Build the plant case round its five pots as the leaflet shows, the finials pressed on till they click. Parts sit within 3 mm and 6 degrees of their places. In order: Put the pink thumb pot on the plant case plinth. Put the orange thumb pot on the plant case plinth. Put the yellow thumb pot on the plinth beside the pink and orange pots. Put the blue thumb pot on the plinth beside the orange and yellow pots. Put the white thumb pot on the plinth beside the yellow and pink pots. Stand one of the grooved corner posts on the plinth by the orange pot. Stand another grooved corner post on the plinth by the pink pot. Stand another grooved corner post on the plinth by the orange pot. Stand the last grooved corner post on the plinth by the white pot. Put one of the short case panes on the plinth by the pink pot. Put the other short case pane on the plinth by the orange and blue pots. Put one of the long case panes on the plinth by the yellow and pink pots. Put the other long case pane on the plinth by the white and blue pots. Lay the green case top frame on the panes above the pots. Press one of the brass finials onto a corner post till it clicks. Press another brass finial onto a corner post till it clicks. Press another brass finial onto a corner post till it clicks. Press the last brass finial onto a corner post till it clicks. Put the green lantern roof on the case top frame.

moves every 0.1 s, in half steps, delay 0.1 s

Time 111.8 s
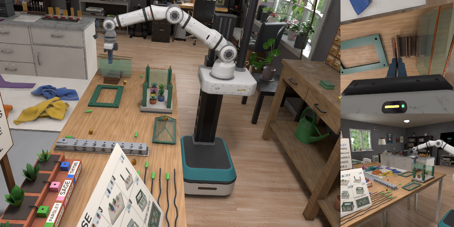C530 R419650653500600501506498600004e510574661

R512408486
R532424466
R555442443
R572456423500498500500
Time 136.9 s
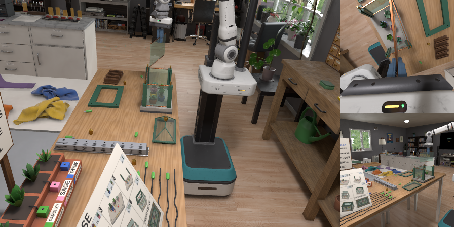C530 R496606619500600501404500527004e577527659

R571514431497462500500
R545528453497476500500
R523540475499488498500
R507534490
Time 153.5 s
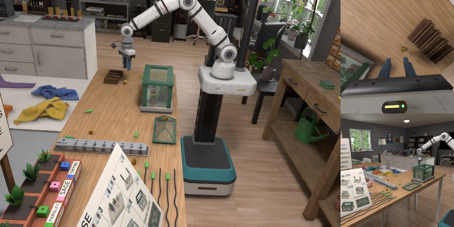C530 R444660647501600500435500576033e524555658

R491556512
R498532501
hold
R500500500500500503500
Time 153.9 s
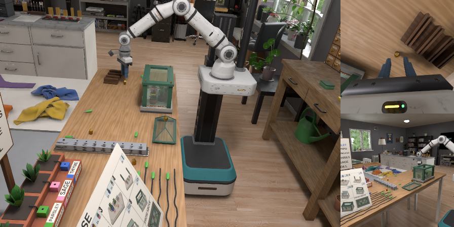C530 R441672651501600500441501581033e518562660

hold
R500500500500500500500
hold
R500502500
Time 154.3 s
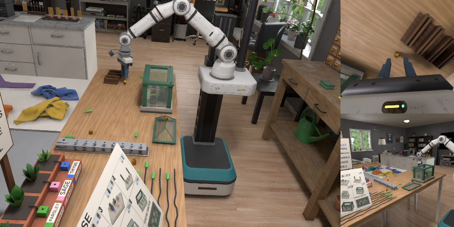C530 R441672651500600500441500581033e518562660

R502516499
R502534499
R502548499
R499550498
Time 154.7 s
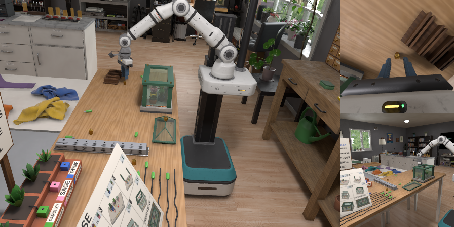C530 R441676651500600500441500581033e517564660

R500536500
R500516500500500500475
R500504500
R500502500
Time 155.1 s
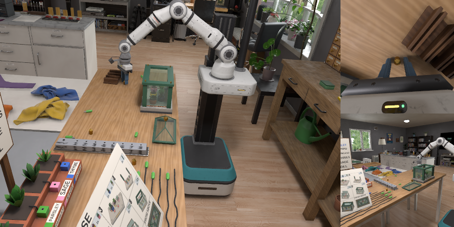C530 R441683651500600500441500581029e514567659

hold
hold
hold
R500498500
R500482500
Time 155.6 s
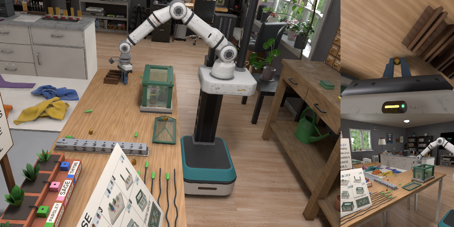C530 R441683651500600500441500581017e514568659

R502458499
R511432494
R520414487500502500500
R537406477500504500500
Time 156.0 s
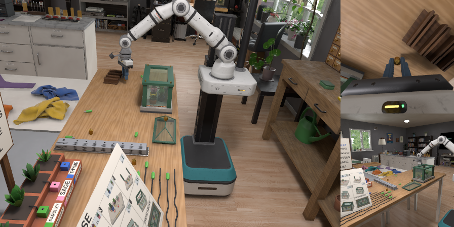C530 R443673650500600500441500581017e517563659

R555406466500504500500
R564406462500504500500
R565406460500504497500
R565406463500504497500
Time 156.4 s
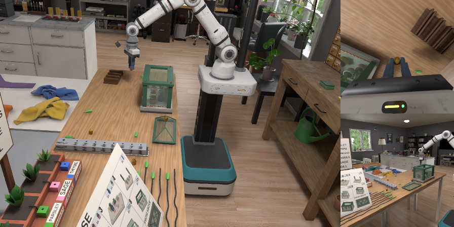C530 R452656644499600500443500582017e531549657

R564408462500506497500
R562412463
R561422464500504500500
R553448470500504500500
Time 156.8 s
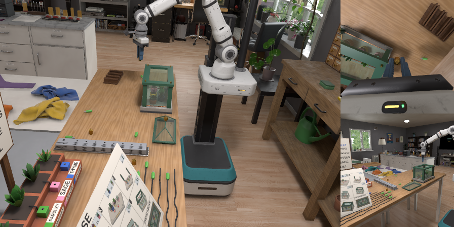C530 R466636636500600500446500584017e547538656

R543474474
R535500476499502498500
R530518480
R520532487
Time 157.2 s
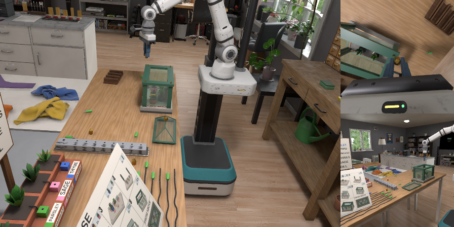C530 R476630630500600500448500586017e556533656

R509538496
R500528500
hold
R500500500
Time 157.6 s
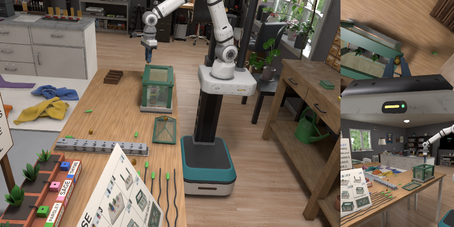C530 R478636629501600500448500586017e556534655

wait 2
R500500500
R502502499
R502506499
R500510500
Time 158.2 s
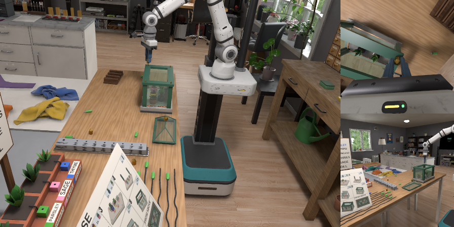C530 R478637629500600500448500586017e556534655

R501510502
R501510502
R500510500
R499510498
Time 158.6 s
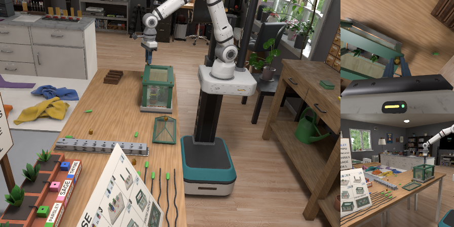C530 R479639629500600500448500586017e555534654

R500510500
R500510500
hold
R500508500
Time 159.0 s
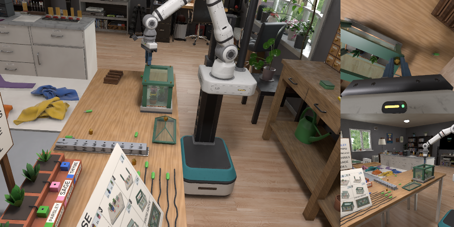C530 R478640629500600500448500586017e554534654

hold
hold
R500504500
R500502500502500499510
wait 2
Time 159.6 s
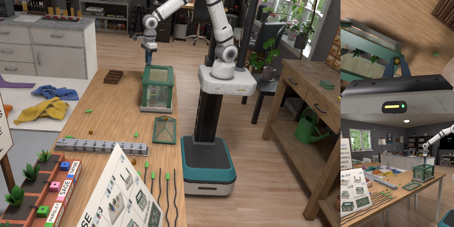C530 R478640629500600500448500586017e554535654

R500500500
R500494500
R500476500
R498458501
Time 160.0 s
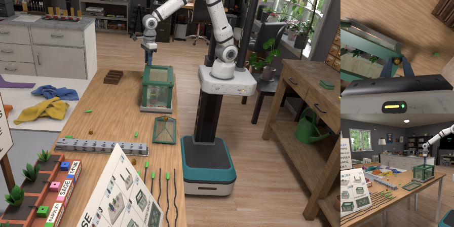C530 R478640629501600501448500586027e554535654

R488448504
R473448508500502500505
R466466511500504500500
R463490511
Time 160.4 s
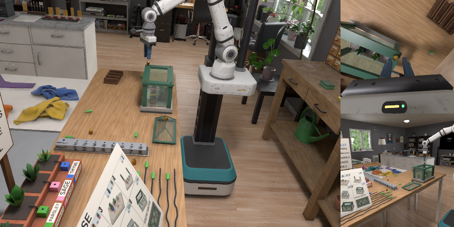C530 R476630629500600501449500586027e556534655

R450510513500504500500
R432526519500506500500
R417548526500508500500
R411566528500508500500
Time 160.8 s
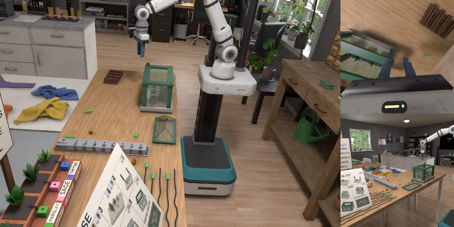C530 R465631632501600501452500587032e548538655

R408574527498508501500
R408574527500508503500
R408574527500508503500
R409574526501508502500
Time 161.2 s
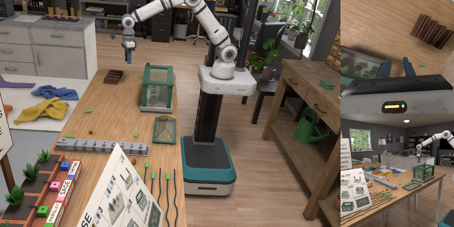C530 R446646638501600500457500590032e529551655

R411574528500508500500
R417568526500508503500
R435554520500506503500
R456536511500504503500
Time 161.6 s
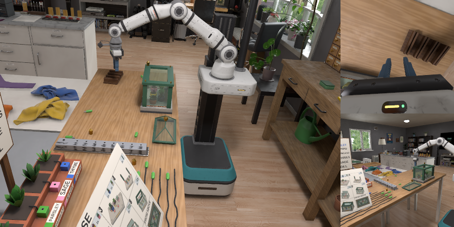C530 R427661644501600500462500593032e513570657

R476518505
hold
hold
hold
